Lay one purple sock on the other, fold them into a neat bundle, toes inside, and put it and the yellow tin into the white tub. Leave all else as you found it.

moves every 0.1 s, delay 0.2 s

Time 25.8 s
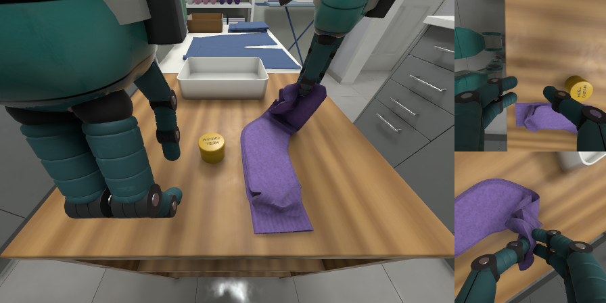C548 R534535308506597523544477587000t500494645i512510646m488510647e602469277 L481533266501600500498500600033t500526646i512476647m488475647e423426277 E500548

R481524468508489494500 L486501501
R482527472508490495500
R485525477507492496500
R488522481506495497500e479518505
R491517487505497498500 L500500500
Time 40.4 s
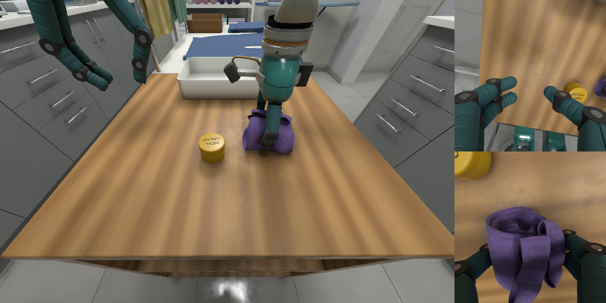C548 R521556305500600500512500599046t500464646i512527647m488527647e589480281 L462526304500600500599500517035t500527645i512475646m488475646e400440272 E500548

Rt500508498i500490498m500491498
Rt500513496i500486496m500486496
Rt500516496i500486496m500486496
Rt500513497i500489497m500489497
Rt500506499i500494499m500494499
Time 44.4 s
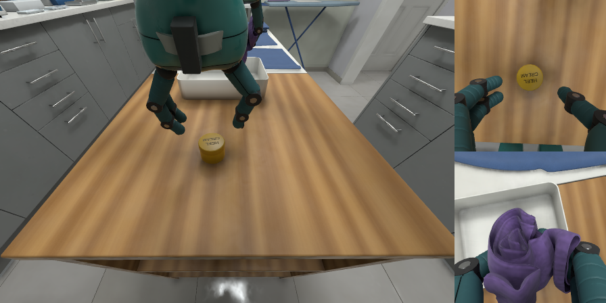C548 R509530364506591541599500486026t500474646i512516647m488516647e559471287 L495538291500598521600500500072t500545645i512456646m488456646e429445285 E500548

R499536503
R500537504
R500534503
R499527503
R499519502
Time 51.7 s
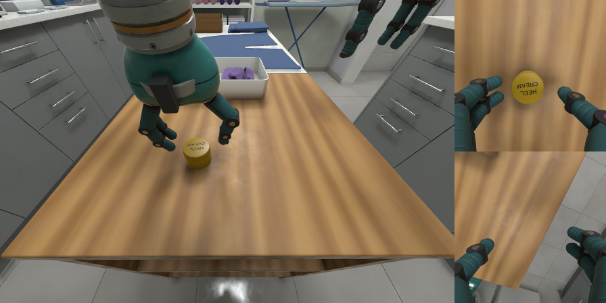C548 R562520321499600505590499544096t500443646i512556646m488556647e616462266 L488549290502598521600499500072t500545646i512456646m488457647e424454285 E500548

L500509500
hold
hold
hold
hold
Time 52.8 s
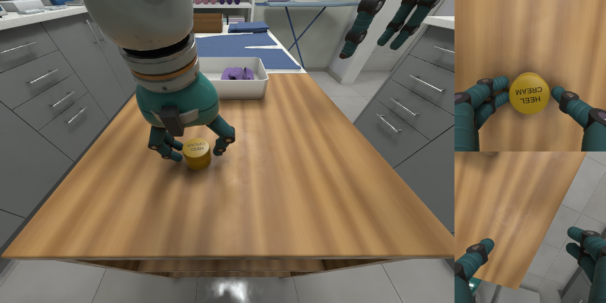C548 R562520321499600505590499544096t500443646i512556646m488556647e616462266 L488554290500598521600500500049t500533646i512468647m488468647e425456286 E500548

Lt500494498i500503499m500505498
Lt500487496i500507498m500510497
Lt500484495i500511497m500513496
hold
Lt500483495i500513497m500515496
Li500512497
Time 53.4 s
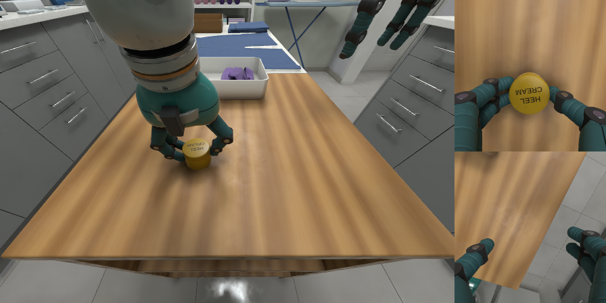C548 R562520321499600505590499544096t500443646i512556646m488556647e616463266 L488554290500598521600500500040t500529645i512472646m488471647e425456286 E500548

L500499499
L500491499
L500481500
L500472501
L500465502
L500462510
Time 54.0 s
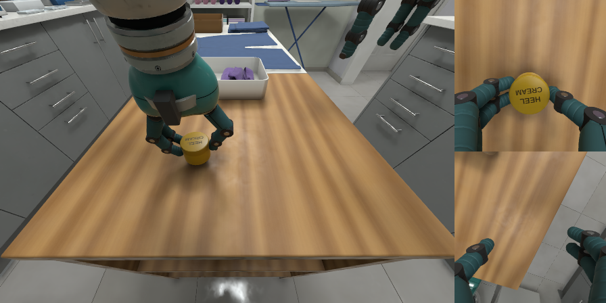C548 R562520321499600505590499544096t500443646i512556646m488556647e616463266 L488546290500598521600500500040t500529645i512472646m488471646e424451285 E500548

L500464522e494474493
L499476534e497484495
L500489543499500500500
L500497547
L499500547
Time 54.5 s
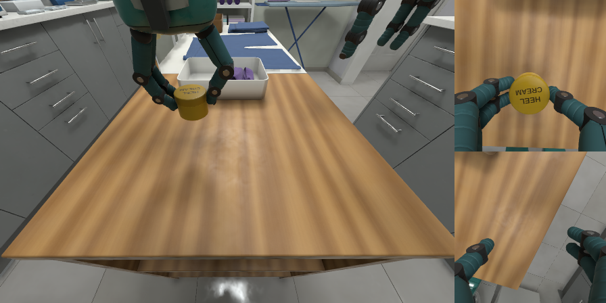C548 R562520321499600505590499544096t500443646i512556646m488556647e616463266 L488532304500598521600500500040t500529645i512472646m488471646e421442282 E500548

L499500547
L500500548
L500500548500499500500
L500500547
L500500547
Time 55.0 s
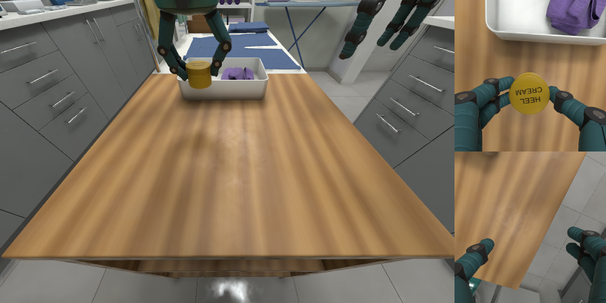C548 R562520321499600505590499544096t500443646i512556646m488556647e616463266 L488532330500598520600500500040t500529645i512472646m488471646e426448285 E500548

L499504546
L500513542
L499523536500500500500
L499529524
L500529512
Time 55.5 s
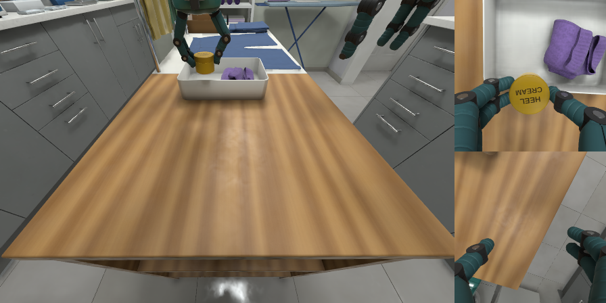C548 R562520321499600505590499544096t500443646i512556646m488556647e616463266 L488537353500598519600500500040t500529645i512472646m488471646e440460288 E500548

L500526505
L500523502
L500518501
L500514501
L500509501
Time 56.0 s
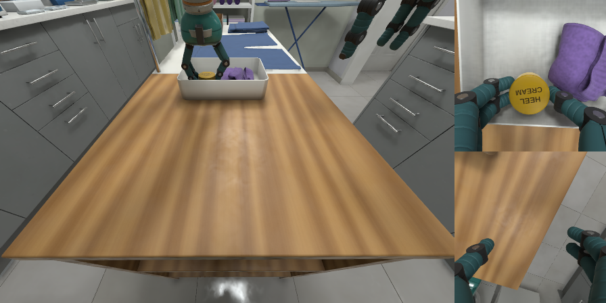C548 R562520321499600505590499544096t500443646i512556646m488556647e616463266 L488550357500598520600500500040t500529645i512472646m488471646e446470287 E500548

L500506500
hold
L500502500
hold
hold
L500500500
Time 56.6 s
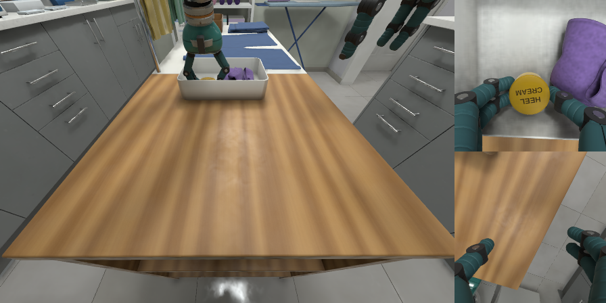C548 R562520321499600505590499544096t500443646i512556646m488556647e616463266 L488553357500598521600500500040t500529645i512472646m488472646e447472287 E500548

hold
hold
hold
L500500500
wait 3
Lt500485496i500511498m500513497
Lt500493498i500505499m500506499
Lt500501500i500499500m500499500
Lt500502500i500498500m500498500
Lt500503500i500497500m500497500
Lt500503500i500496500m500496500
Lt500506500i500494500m500494500
hold
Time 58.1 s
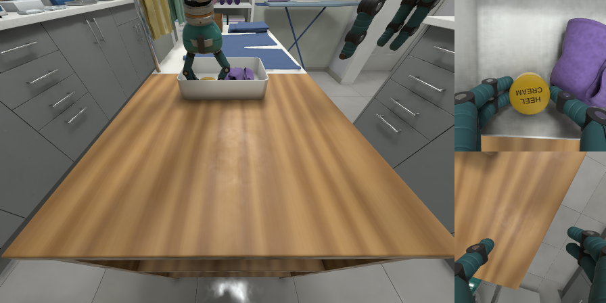C548 R562520321499600505590499544096t500443646i512556646m488556647e616463266 L488552357500598520600500500047t500533645i512469646m488468647e447472287 E500548

Li500496500m500497500
hold
hold
L500493499
L500483499
L499471498
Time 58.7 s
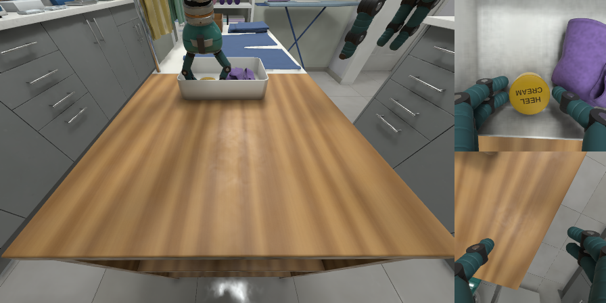C548 R562520321499600505590499544096t500443646i512556646m488556647e616463266 L488552357500598520600500500056t500537645i512464646m488464647e446471287 E500548

L500463497
L496456494
L491454489499500500500
L479462482497500500500
L467476475496500500500
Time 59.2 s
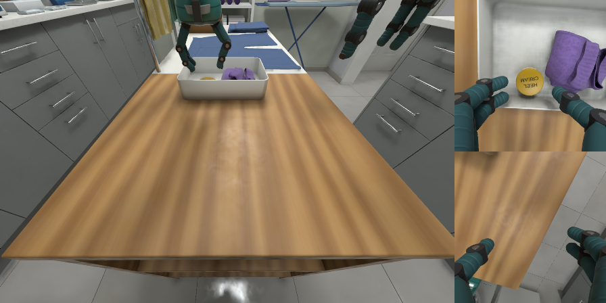C548 R562520321499600505590499544096t500443646i512556646m488556647e616463266 L487534355500598521600500500057t500537645i512464646m488464647e438457288 E500548

L459488471495500500500
L457493470495500500500
L457495469495500500500
L457495469494500500500
L457494469494500500500e462489479
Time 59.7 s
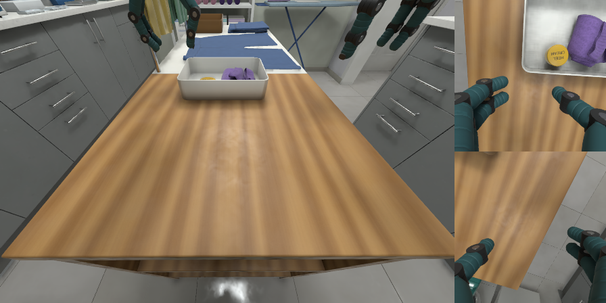C548 R562520321499600505590499544096t500443646i512556646m488556647e616463266 L468524340500599514600500500057t500537645i512464646m488464647e413448281 E500548

L457494470495500501500
L457494470495500501500
L457495470494501500500
L464495474495500500500
L473496480496500500500
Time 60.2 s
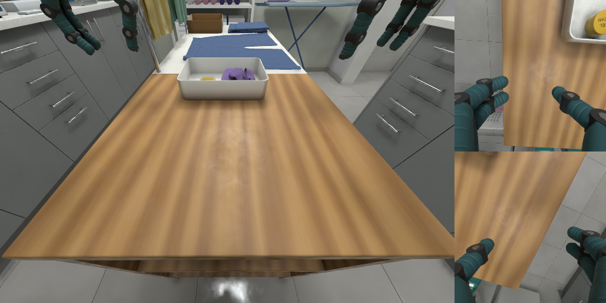C548 R562520321499600505590499544096t500443646i512556646m488556647e616463266 L445521324500600505600500500057t500537645i512464646m488464647e393443267 E500548

R500500500 L484498488
hold
hold
hold
hold
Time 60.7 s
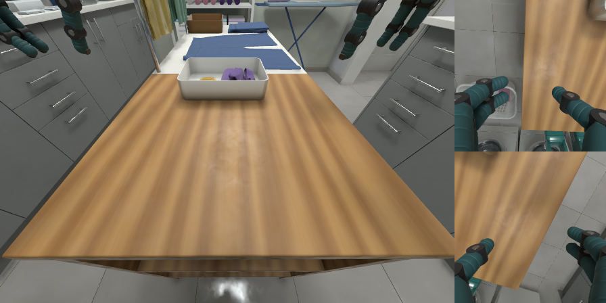C548 R562520321499600505590499544096t500443646i512556646m488556647e616463266 L435519316500600500600500500057t500537645i512464646m488464647e387443262 E500548

hold
hold
hold
hold
hold
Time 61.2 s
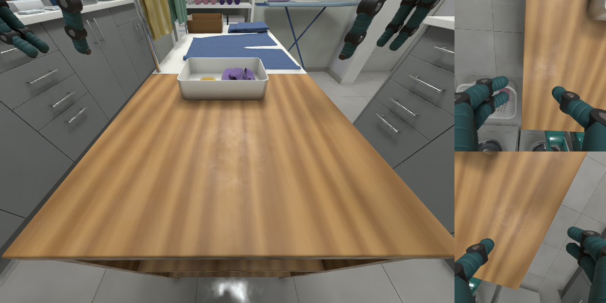C548 R562520321499600505590499544096t500443646i512556646m488556647e616463266 L435519316500600500600500500057t500537645i512464646m488464647e387443262 E500548

hold
hold
hold
hold
hold
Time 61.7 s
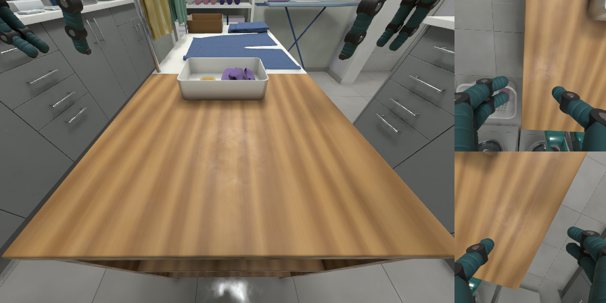C548 R562520321499600505590499544096t500443646i512556646m488556647e616463266 L435519316500600500600500500057t500537645i512464646m488464647e387443262 E500548

done
